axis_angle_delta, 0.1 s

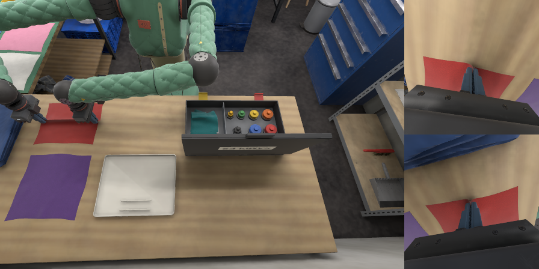R 666 -485 25, 0 1 -100, -100 0 0, 2. L 666 -251 25, 0 0 -100, 100 0 0, 2. Base. Camera 1109 208 825, -42 5 -91, 2 100 4

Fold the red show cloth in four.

right position: -0.1 0.0 3.9; rotation: -0.88 0.42 -0.20 0.1; gripper: 0.0
left position: -0.1 0.0 3.8; gripper: 0.1
base: 0.0 0.0 0.0
